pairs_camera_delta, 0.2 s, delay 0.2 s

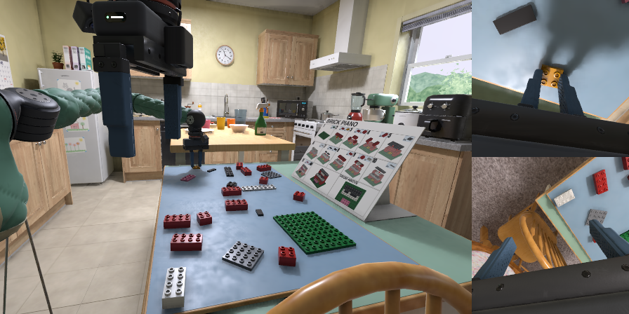R -97 -25 269, -3 97 22, 12 -22 97, 110. L -187 34 1074, -3 97 22, -91 6 -41, 25. Camera 309, 3 -97 -22

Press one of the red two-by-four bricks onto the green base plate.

R: position x=-10 y=+24 z=+54 rotation rx=+0.0 ry=-3.2 rz=-0.7 grip=-41 | L: position x=+22 y=-30 z=-37 rotation rx=+0.0 ry=+0.3 rz=+0.0 grip=-24
